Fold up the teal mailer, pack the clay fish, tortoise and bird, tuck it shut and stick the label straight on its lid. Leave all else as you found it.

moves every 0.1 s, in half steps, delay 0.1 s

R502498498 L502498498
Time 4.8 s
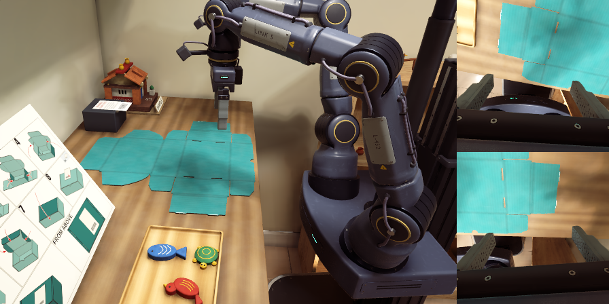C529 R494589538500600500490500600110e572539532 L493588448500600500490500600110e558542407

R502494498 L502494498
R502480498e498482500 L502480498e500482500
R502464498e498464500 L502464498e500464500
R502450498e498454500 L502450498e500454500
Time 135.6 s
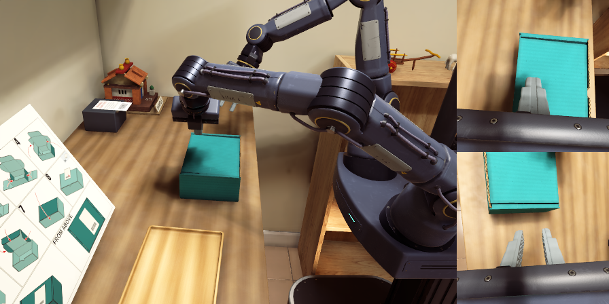C529 R496606507460583462409458503026e586518514 L478607467501582557600500497000e544553391

hold
hold
hold
L504500501
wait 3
R502500500
R495504511504504501500
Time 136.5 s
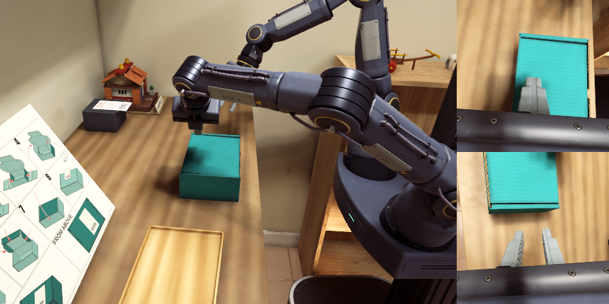C529 R496606507460583462409458503026e586518514 L479608467501582557600500497000e544553391

R485508530510510500500
R474514552518518502500e480504489
R461516573525526506500e474506490
R452516596531532509500e468510489
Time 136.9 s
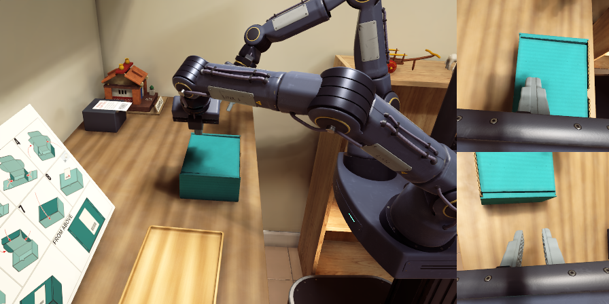C529 R492609515456586474410456507026e582519513 L479607467501582557600500497000e544553391

R443510612536536514500e460514485
R437502621538536521500e454518484
R429490630543536528500e446522484
R422476630544534534500e442526485
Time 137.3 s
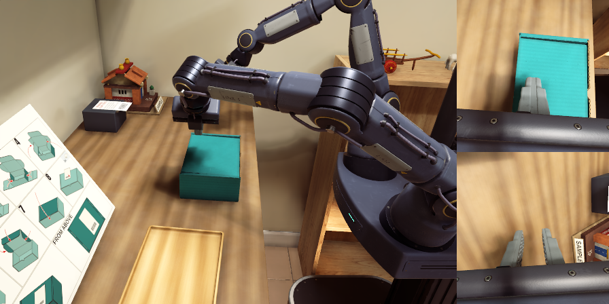C529 R481611536446584504417446516026e576521511 L479608467501582557600500497000e544553391

R418464621542526540500e437532486
R416456604539518545500e435538490
R413452577532506548500e436542492
R412454548526494551500e435548496
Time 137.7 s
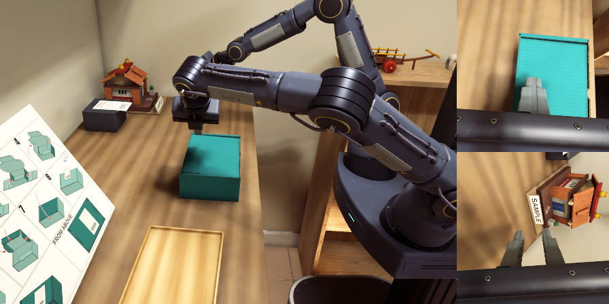C529 R463605562430560538439422510026e564527509 L479608467501582557600500497000e544553391

R417464525520484547500e434552500
R423478495513474542500e440554503
R432494473506464536500e443556508
R446510455498460528500e448556511
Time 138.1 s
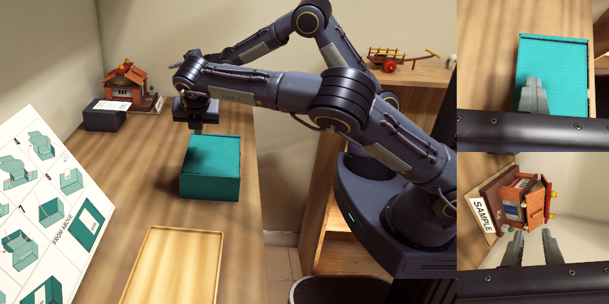C529 R443597567409525533471405492026e548540510 L479608467501582557600500497000e544553391

R461524446491456521500e454556514
R473536439487456513500e458556515
R484544441484458507500e466552517
R496542446485464503500e472544516
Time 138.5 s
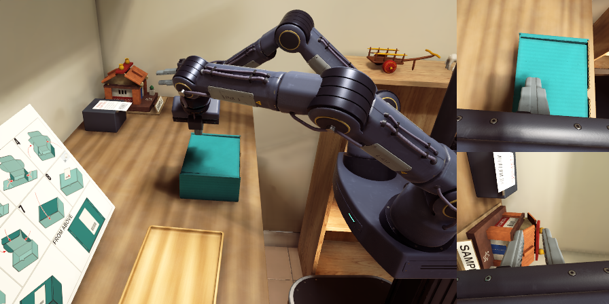C529 R435604555401513502486401493026e540551512 L479608467501582557600500497000e544553391

R504540454486468499500e478538516
R506532462488474497500e483530513
R508524475490482498500e488524510
R505510485494490499500
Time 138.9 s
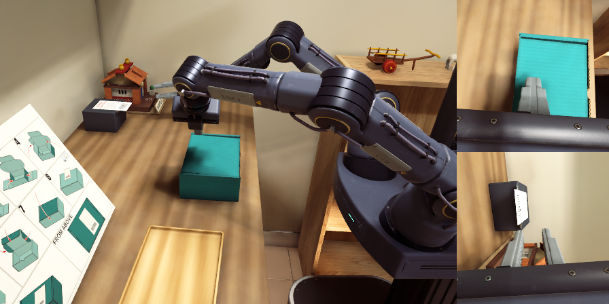C529 R435612547403513480487401499026e537557515 L479607467501582557600500497000e544553391

hold
hold
R502498498
hold
R498500498
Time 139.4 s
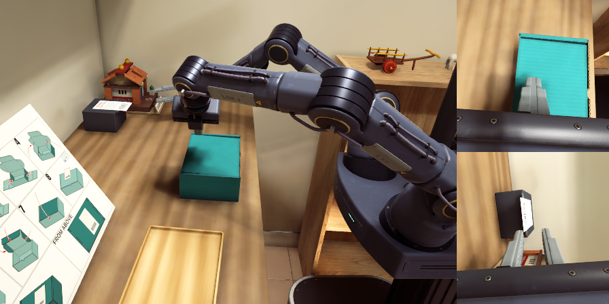C529 R435613546404513477486401501026e536557515 L479608467501582557600500497000e544553391

R489506495
R473514492
R454524488
R440530485
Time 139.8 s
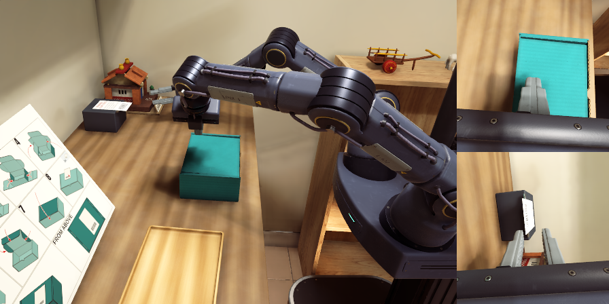C529 R429616544404514477486401501026e534563515 L479608467501582557600500497000e544553391

R434528485502500500500
R432524483
R438516484
R450508487
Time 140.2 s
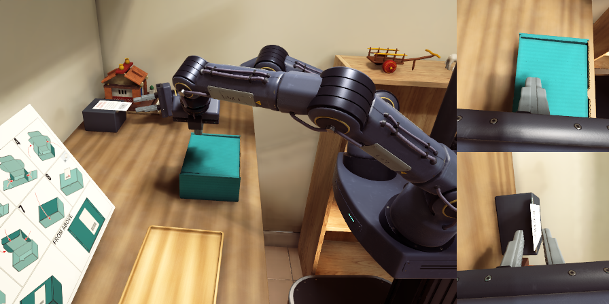C529 R415622541404514477486401500026e529576517 L478608467501582557600500497000e544553391

R465502490
R483500494
hold
R500496498
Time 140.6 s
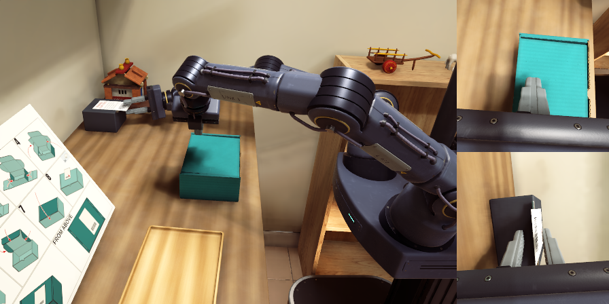C529 R409623540404514477486401500026e528581518 L479608467501582557600500497000e544553391

hold
R502498498500500500474
hold
hold
hold
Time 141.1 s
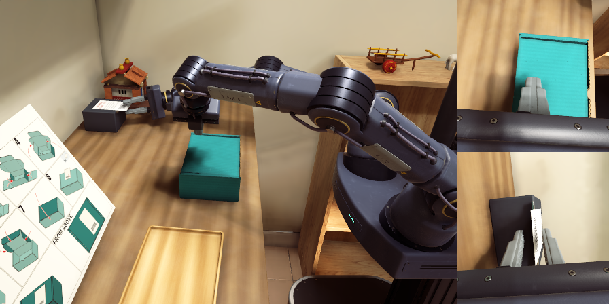C529 R409623540404514477486401500026e528581518 L479608467501582557600500497000e544553391

R502496498
hold
hold
R506506499
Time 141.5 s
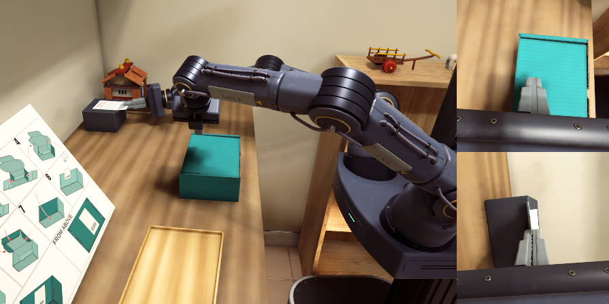C529 R409621539404512477487401500000e528581518 L479608467501582557600500497000e544553391

R509498498
R513482499
R515462497
R517438498
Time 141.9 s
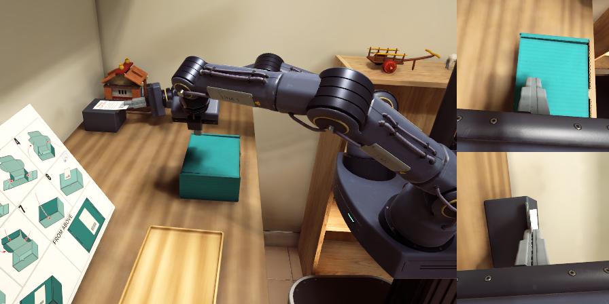C529 R410618539404513477486401500000e529576517 L478608467501582557600500497000e544553391

R511434498
R504444499
R504460499
R502478498
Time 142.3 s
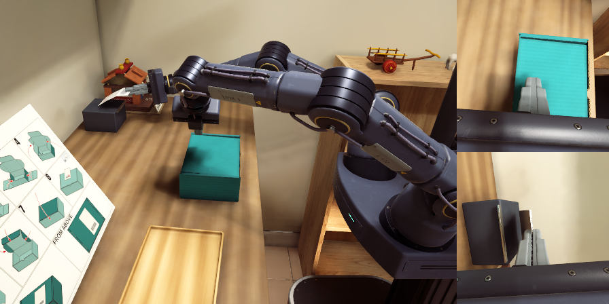C529 R412607539404514477486401500000e531570516 L479608467501582557600500497000e544553391

hold
hold
hold
R528496486 L502498498502498500500
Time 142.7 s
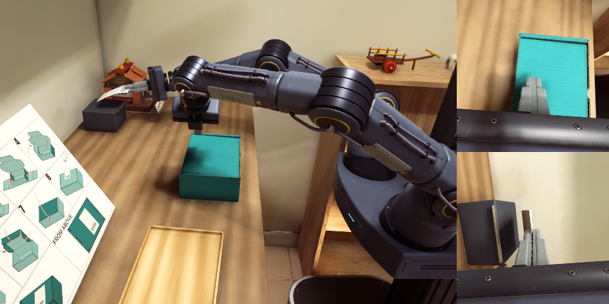C529 R412606539404514477486401500000e531569515 L479608467501582557600500497000e544553391

R558494470e518446465 L501500496
R590490452e532422450
R610492444
R620492438 L502498498500498500500
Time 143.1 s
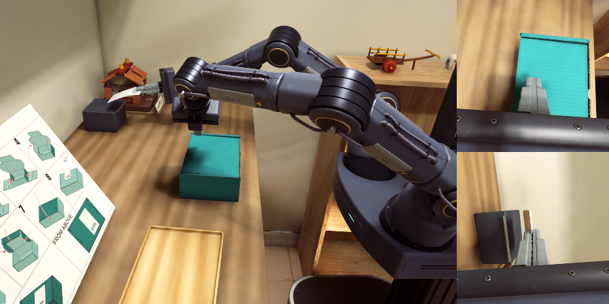C529 R428605531404514477486401500000e538553507 L478608467501582558600500498000e544553391

R625494433
R624496429 L502498500500500500500
R621498426500498500500e559440464
R620500418e558448460
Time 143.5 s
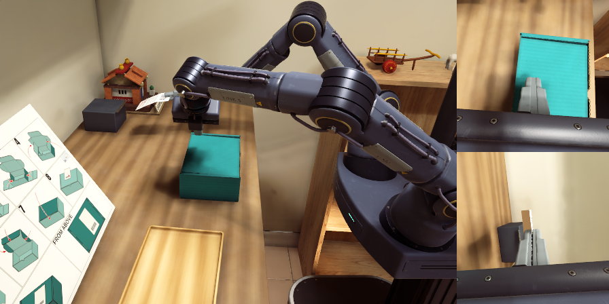C529 R451604519404513477486401500000e548540501 L478608467501582558600500498000e544552391

R617502413
R612504408
R608506409 L502500498
R607508403
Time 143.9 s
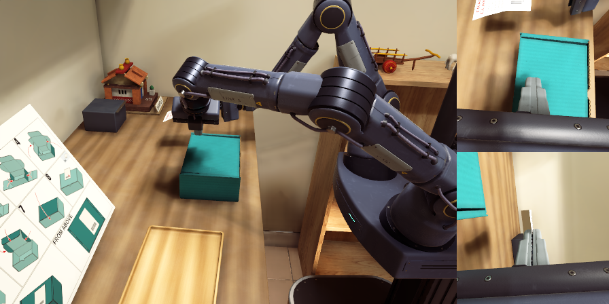C529 R478605499404514477486401500000e564528491 L478608467501582558600500498000e544553391

R602510398
R582514389
R561518380e537512408
R535524397e524522411
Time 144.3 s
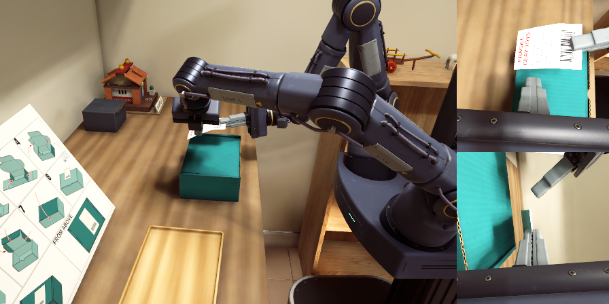C529 R495609476404514477486401500000e574527477 L478608467501582558600500498000e544553391

R517526422e510528428 L502500500
R507528457500498500500e492528451 L502514500
R507526485e482526471 L502530500
R506524499 L502544500
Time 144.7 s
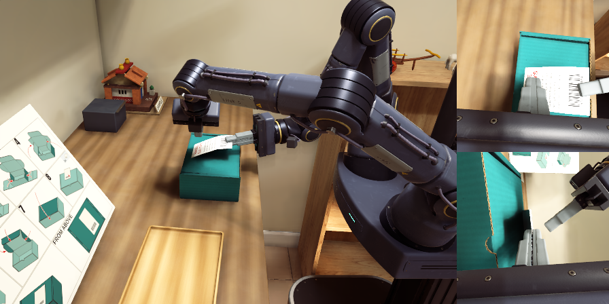C529 R497614465404514476486401500000e575531466 L478610467501582558600500498000e544553391

R508518502 L502546500
R506510501 L502538500
L504532501
R502500500 L502522500
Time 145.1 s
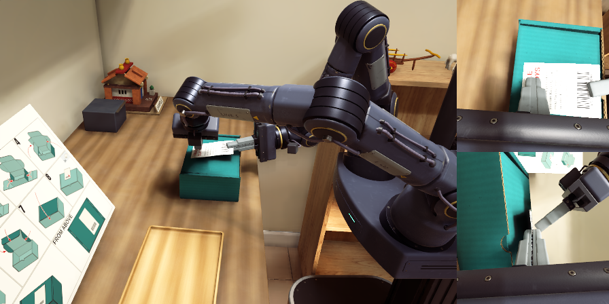C529 R498617465404514476486401500000e571534463 L478619467501582558600500498000e542556390

L500514500
L500510500
R502498498500500500514
L502510500
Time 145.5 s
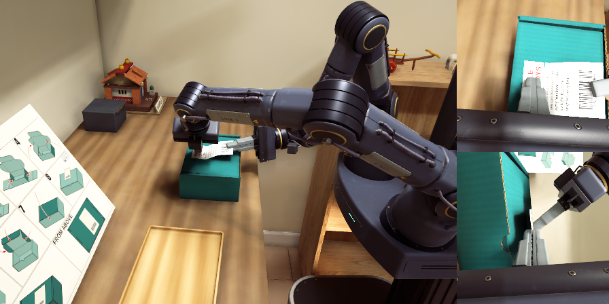C529 R498617465404514476486401500000e571535463 L479621467501581558600500498000e541557389

hold
hold
R502498500
hold
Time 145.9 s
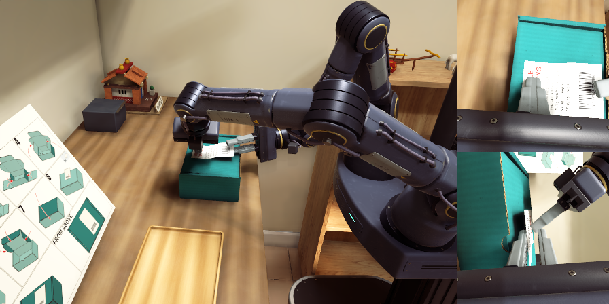C529 R499617465404514476486401500014e571534463 L479621467501581558600501498000e541557389

hold
hold
hold
hold
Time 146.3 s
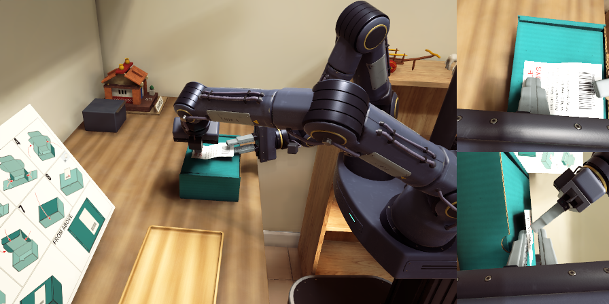C529 R498617465404514476486401500014e571535463 L479621467501581558600500498000e541557389

R504498501
R512496503
R525494508
R539490517
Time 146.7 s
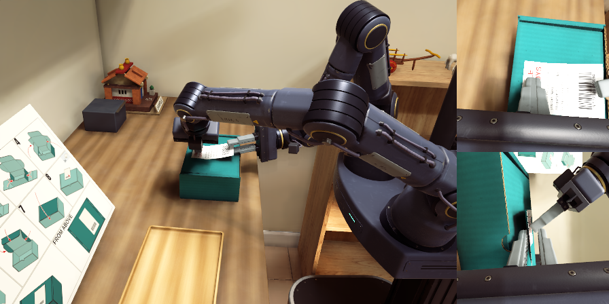C529 R500617465404514476486401500014e571534463 L479621467501581558600500498000e541557389

R543484528 L502506500498500500526
R534480552 L504494501
R520478578 L510478500
R508476592 L529464500
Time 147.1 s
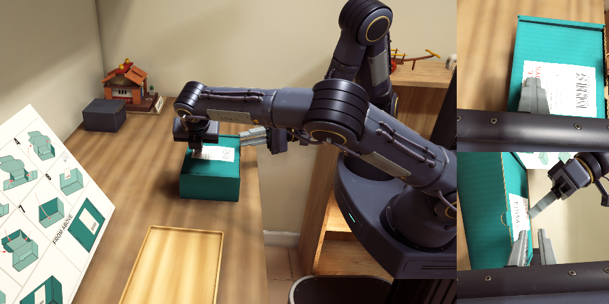C529 R507614474404514476486401500014e573531467 L479620467501582558600500498000e541557390

R503472599500500502540 L549462501
R497470600500500502540 L564482500
R489470598500500500540 L564504498
R483468597500500500540 L548524498
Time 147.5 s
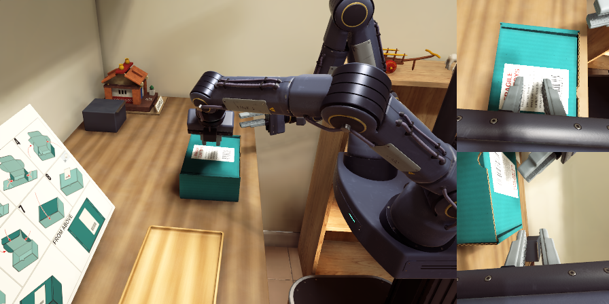C529 R506607497404513476486401500033e570525489 L491616467501582557600500499026e549548384

R481468594500500500540e516484565 L525532499
R481470588500500500540 L508532500
R483474576502500500540 L502524500
R491482549502500500534 L504514501
